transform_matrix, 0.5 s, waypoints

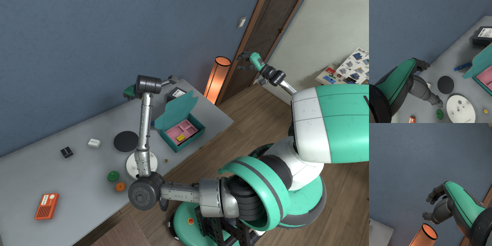R 544 -300 404, 81 15 -56, 55 11 83, 28, tips 14 16 124, 21 58 125, 4 59 125, -10 40 66, -21 39 60. L 515 302 355, 0 0 -100, -100 0 0, 96, tips 15 12 123, 21 -106 124, 4 -106 125, -13 -107 122, -28 -104 102. Base. Camera 35 505 904, 45 -45 -78, -55 -82 15
right matrix: -0.180 0.554 0.813 0.544 0.984 0.106 0.146 -0.300 -0.005 0.826 -0.564 0.404; gripper: 0.028; thumb: 0.014 0.016 0.124; index: 0.021 0.058 0.125; middle: 0.004 0.059 0.125; ring: -0.010 0.040 0.066; little: -0.021 0.039 0.060
left matrix: -0.001 -1.000 0.001 0.515 -1.000 0.001 -0.001 0.302 0.001 -0.001 -1.000 0.355; gripper: 0.096; thumb: 0.015 0.012 0.123; index: 0.021 -0.106 0.124; middle: 0.004 -0.106 0.125; ring: -0.013 -0.107 0.122; little: -0.028 -0.104 0.102
base: 0.000 0.000 0.000

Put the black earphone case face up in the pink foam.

right matrix: -0.180 0.554 0.813 0.545 0.984 0.104 0.147 -0.301 -0.003 0.826 -0.564 0.403; thumb: 0.015 0.016 0.124
left matrix: -0.001 -1.000 0.000 0.516 -1.000 0.001 0.000 0.300 0.000 0.000 -1.000 0.355
base: 0.052 0.100 -0.093
